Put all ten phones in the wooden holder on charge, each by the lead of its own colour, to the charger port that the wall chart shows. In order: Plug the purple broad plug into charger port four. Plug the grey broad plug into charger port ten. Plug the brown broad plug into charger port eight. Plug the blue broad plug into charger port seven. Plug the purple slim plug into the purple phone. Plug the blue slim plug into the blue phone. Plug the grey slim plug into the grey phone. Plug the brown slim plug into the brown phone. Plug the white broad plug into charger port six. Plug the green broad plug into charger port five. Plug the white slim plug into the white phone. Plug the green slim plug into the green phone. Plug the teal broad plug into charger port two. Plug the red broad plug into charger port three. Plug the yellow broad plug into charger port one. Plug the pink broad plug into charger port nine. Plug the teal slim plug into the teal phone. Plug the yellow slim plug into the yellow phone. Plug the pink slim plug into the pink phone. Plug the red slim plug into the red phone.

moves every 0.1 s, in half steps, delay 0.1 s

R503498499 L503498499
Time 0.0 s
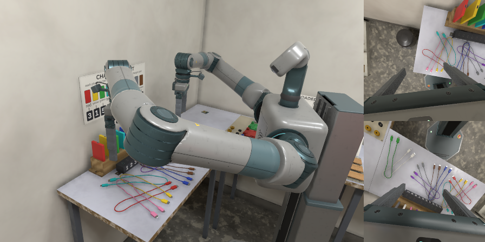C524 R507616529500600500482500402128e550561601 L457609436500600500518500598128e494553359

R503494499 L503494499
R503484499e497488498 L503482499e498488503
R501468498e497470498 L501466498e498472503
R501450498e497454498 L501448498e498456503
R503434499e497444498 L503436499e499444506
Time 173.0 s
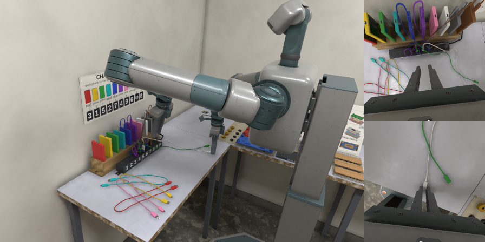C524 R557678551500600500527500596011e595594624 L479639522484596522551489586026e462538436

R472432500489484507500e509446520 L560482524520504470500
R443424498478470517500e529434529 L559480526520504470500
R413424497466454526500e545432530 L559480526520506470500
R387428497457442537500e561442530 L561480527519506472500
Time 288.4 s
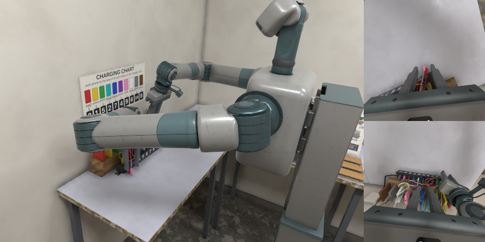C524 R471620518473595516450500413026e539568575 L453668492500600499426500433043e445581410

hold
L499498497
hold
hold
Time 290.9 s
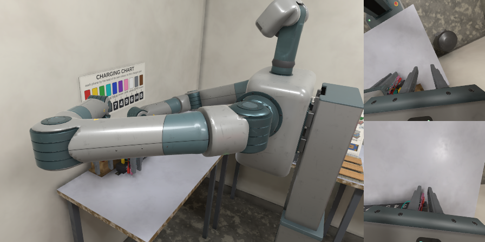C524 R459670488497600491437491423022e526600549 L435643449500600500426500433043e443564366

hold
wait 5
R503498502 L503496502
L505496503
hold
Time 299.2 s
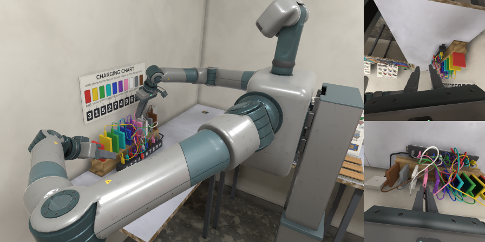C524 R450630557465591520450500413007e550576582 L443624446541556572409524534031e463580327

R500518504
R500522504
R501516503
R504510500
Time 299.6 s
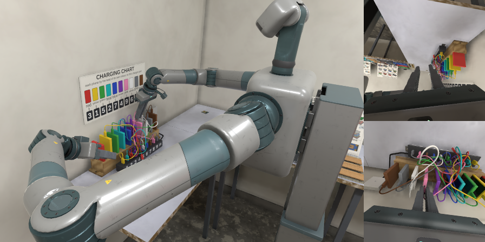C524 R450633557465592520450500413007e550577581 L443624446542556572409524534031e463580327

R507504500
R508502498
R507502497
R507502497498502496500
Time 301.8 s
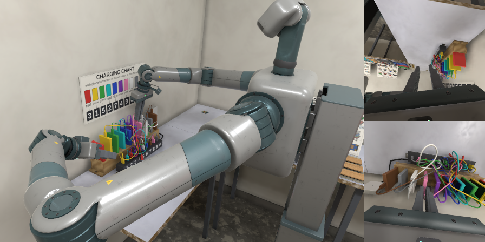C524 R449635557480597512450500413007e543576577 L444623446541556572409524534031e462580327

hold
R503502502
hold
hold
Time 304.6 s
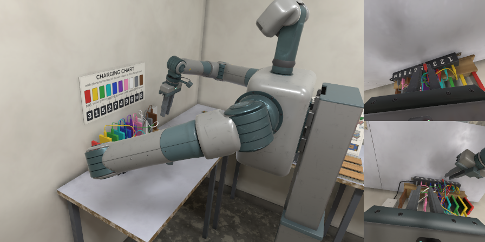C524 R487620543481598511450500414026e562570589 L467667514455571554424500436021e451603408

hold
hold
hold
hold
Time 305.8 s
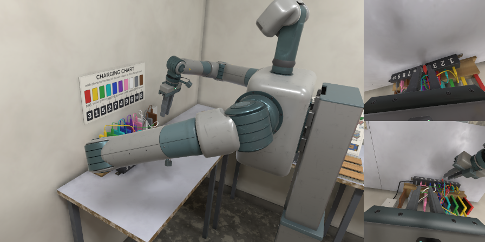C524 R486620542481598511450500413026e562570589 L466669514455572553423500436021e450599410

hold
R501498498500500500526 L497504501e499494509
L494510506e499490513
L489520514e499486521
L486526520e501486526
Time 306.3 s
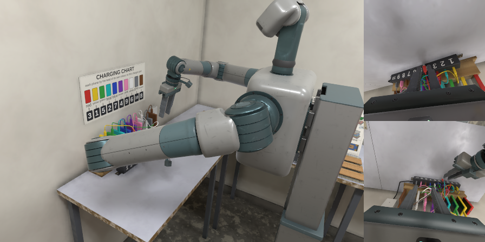C524 R486620542481598511450500413052e562570589 L465670514455572553424500436021e450598412

L485528521e501486529
R502498497 L484526519e502488524
R502500492497500501500 L487520513e502490520
R502502485495500501500 L492512509
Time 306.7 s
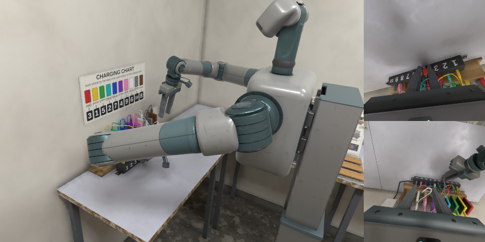C524 R486620542481598511450500413052e562570589 L463674518455572553423500436021e450596415

R501506475490498501500 L497506505
R500508465485498502500 L499502502500500500480
R501510456482498503500
R503512453479498504500 L499498497
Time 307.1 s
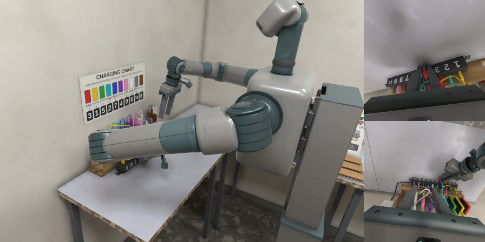C524 R486621540481598507450496413052e562571589 L462676519455572553423500436016e451596417

R502514450479498504500 L504492493
R502514450479498504500 L508484486
R500514449479498504500 L518470478
R500512449479498504500 L523460470499504497500
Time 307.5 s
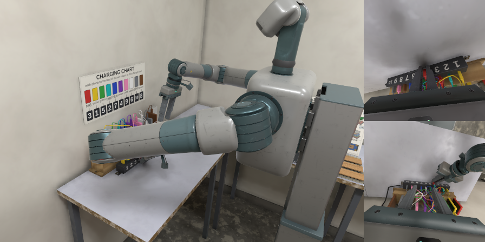C524 R486624532479598495451485414052e563575589 L462676518455572553424500436012e450595416

R502512450479498504500 L526452464499512495500e479460469
R502512450478498505500 L523450462498522492500e471440455
R500512449478498505500 L517452464496534488500e467428438
R500512449478498505500 L511454467496544484500e465412426
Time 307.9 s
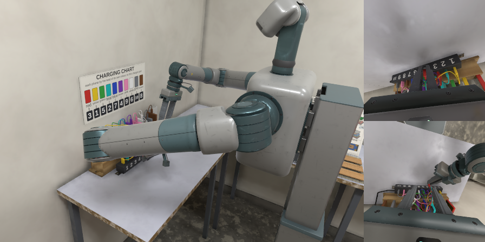C524 R486626524477596483453473416052e565581589 L466668513461573556419501441012e446587409

R500512449479496504500 L509454470497550482500e468408418
R502512450479496504500 L507452469500554481500e472400415
R502512450479498504500 L508450467504556481500e480414413
R502512450478498505500 L508448467509556482500e486416419
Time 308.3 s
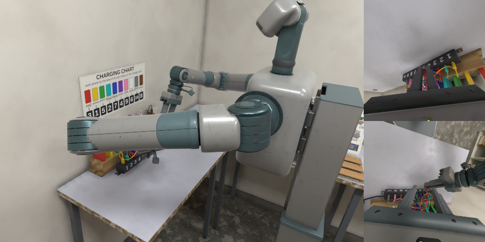C524 R486628517475593473455464418052e566584589 L467662509480577561408507461012e442577400

R502510450476498504500 L507448469513556482500e490410431
R502510450476498504500e509522496 L507444469518556483500e496384467
R501510452479498504500e509542489 L506444471521554485500e505354508
R499514455481498505500e507546488 L502442473524552487500e511336548
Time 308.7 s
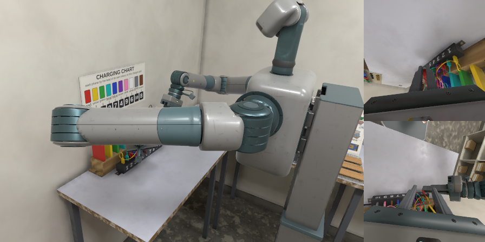C524 R486630509474588461457453423052e568589588 L469655504507574567402517491012e441563388

R490518462484498504500 L498442476526546488500e516358566
R480522472486498503500 L501448475525544489500e514402546
R467528480 L509466482520536491500
R461532488 L516484493516528493500
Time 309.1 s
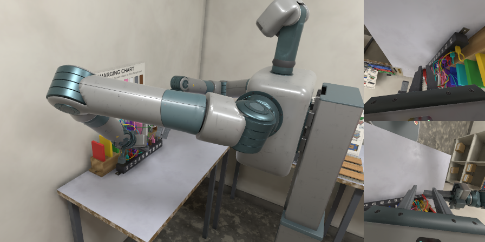C524 R485633503472584453458445428052e568596586 L469646500530563572405523520012e442542393

R463530492 L516498505
R470524496 L514506511
R482514499
hold
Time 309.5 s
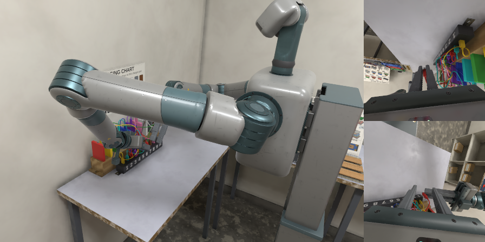C524 R478638502472583451459444428052e565599583 L471645500541557571409524533012e442542397

hold
hold
hold
R497500501
R491504504
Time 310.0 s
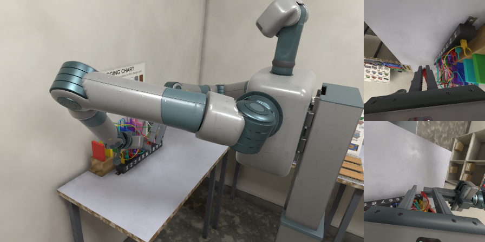C524 R477639502472583451459444428052e564600583 L471646501541557571409524533012e442542397

R483508506
R476514509
R472516509
R472514509
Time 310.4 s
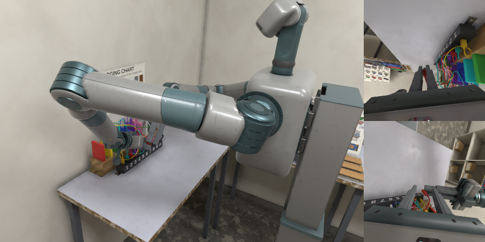C524 R475640503472583451459444428052e563600582 L471646501541557571409524533012e442542397

R478510505
R485506502
L503498499
R497500501
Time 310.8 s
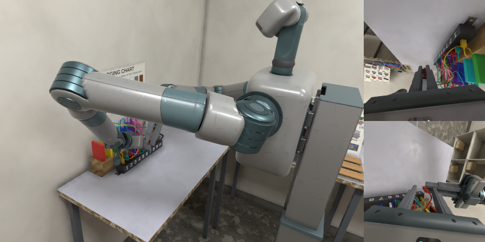C524 R471642504472583451459444428052e561601580 L471646501541557571409524533012e442542397

hold
R502498501500500500460
R502498501500500500460
R503498499500500500460
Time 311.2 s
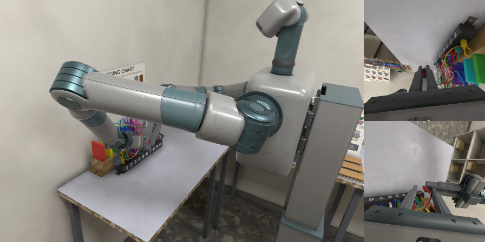C524 R470642504472582451459443428032e561601580 L471646501541557571409524533012e442542397

R503502499500500500483
hold
L502496501503500499500
hold
hold
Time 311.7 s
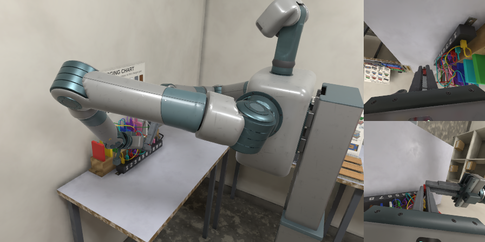C524 R470642504472583451459443428007e561601580 L471646501541557571409524533012e442542397

hold
L502496501501500498518
hold
hold
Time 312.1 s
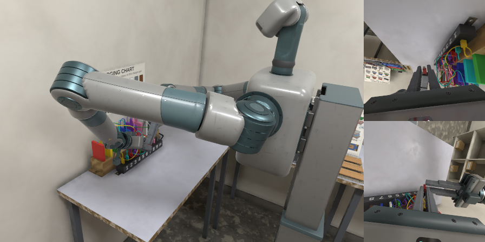C524 R470643504472582451459443428007e561601580 L471646501541557571409524533030e442542398

R503498499
L499494490502500501540
L492488474
R499496497503502499500 L486480445502494501500e499490443
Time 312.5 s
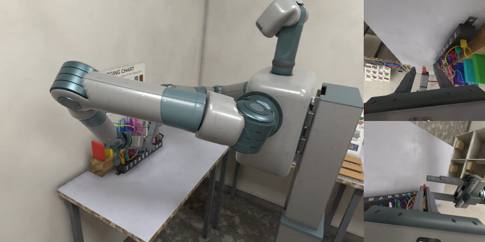C524 R470643504472582451459443428007e561601580 L471645500541557571409524533070e442542397

R491494495506502501500 L483472413502486501500e500494391
R475488487515504502500 L486468387504476500500e506504343
R454480479526504504500 L496468371507468500500e518526303
R437474474535506505500 L503472367508462498500e535548283
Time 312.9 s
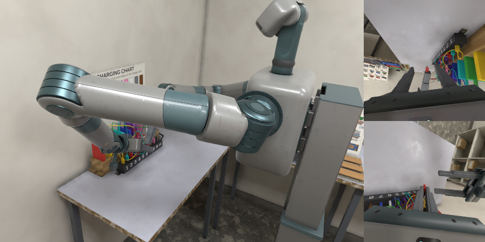C524 R468642503471584454458446427007e559600580 L468641487535556575406523526070e442541382

R426472472539508505500 L509476372511462497500e553574280
R421468471541508506500 L514478380511464497500
R422468474543508507500 L517480391512466496500
R430470477538508507500 L516482404511470497500
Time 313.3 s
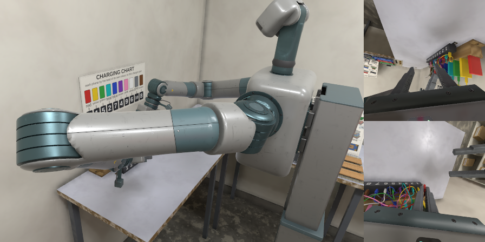C524 R457638499468591474457461419007e544593572 L469638467518551584403524507070e450551346

R440472480534508506500 L513482417511474497500
R446472481531506507500 L509484426511478497500
R449474483529506506500 L509486431511480497500
R448474482529506506500 L507488441511482497500
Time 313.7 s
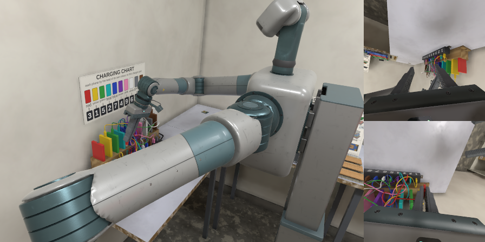C524 R446634495464593492454475414007e530585562 L470635454507545589403525494070e466566320

R448476482529506506500 L508490451508486498500
R445474483529506506500 L508490460508488498500
R445474483529504506500 L506490466507490500500
R427478493527506505500 L506494475505492499500
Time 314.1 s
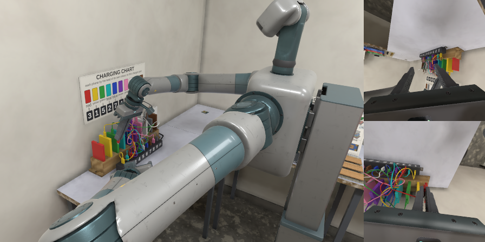C524 R437630492462592508452488413007e520578552 L471634445500541591404527488070e478569309

R408484505526504507500 L505496484
R398496523520504505500
R399510535514502504500
R422516537
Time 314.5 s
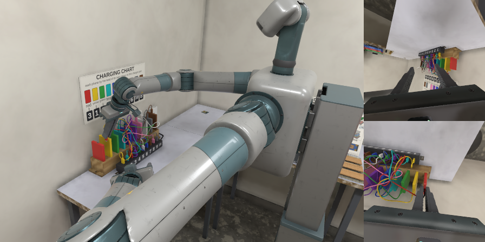C524 R421629494461589522450499414007e511572537 L471633442498539592405528486070e482569305

R449516530
R473510518
hold
R498502503
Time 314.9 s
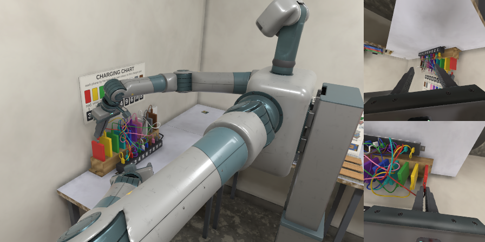C524 R414631498460589523450500414007e509572534 L471633443498539592405528486070e482570305

hold
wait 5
R503496502
R505496503
hold
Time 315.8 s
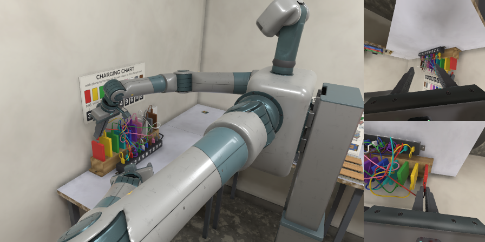C524 R414632498460589523450500414007e509572534 L471633442498539592405528486070e482570305

hold
hold
R501508503e498516492
R498516503
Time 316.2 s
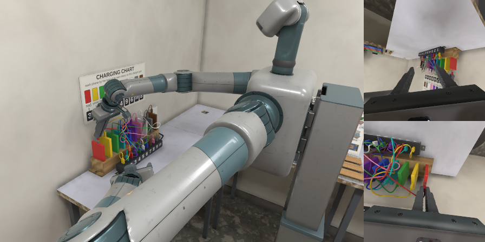C524 R414631498460589523450500413007e509572534 L471633442498539592405528486070e482570305

R496520502
R497514501
R502508501
R507504500
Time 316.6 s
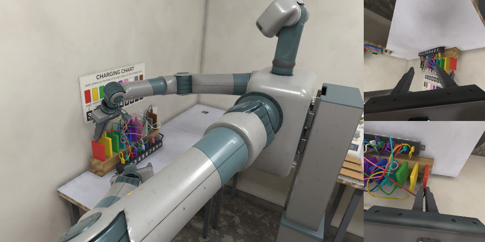C524 R413634499460589523450500414007e509575533 L471633442498539592405528486070e482570305

R507504500
R507504497
R508504495498500496500
R508506498495500490500
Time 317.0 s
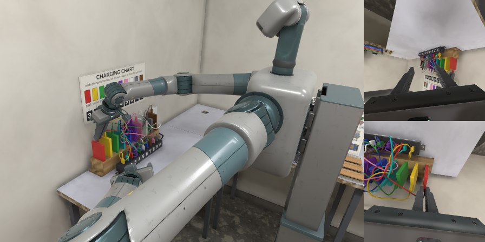C524 R414634498459588524450500414007e510575534 L471633442498539592405528486070e482570305

R504506500489500479500
R501508503484500472500
R498510503484500472500
R498510503487500478500
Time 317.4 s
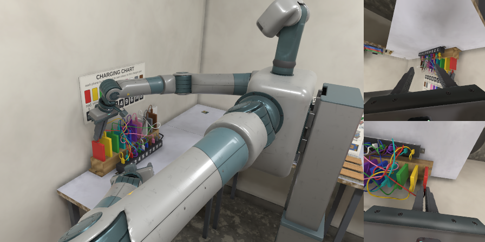C524 R413635499468593519450500414007e508574531 L471633442498539592405528486070e482570305

hold
R502508504495500492500
R503508502
hold
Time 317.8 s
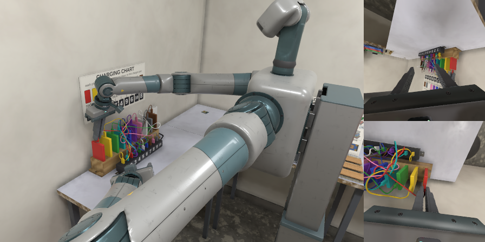C524 R413635499475596515450500414007e507572527 L471633442498539592405528486070e482570305

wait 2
R503514502
R502520501
R502526501
R503530502
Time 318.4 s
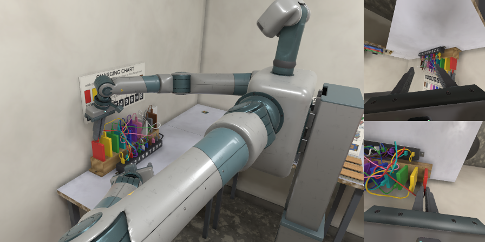C524 R413635499475596514450500414007e507572526 L471633442498539592405528486070e482570305

hold
R503522502
R503514502
R503506502
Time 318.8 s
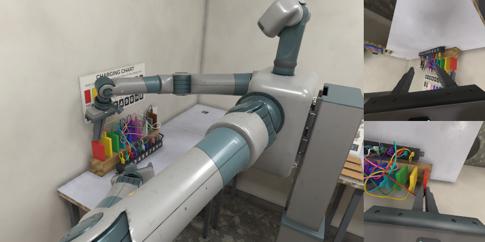C524 R413636499475596514450500414007e507573526 L471633442498539592405528486070e482570305

R503504502
hold
hold
hold
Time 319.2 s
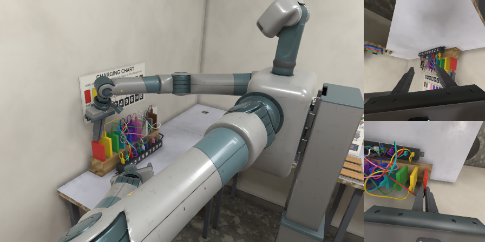C524 R413636499476596514450500414007e506573526 L471633443498539592405528486070e482570305

R503504502500500500511
hold
hold
hold
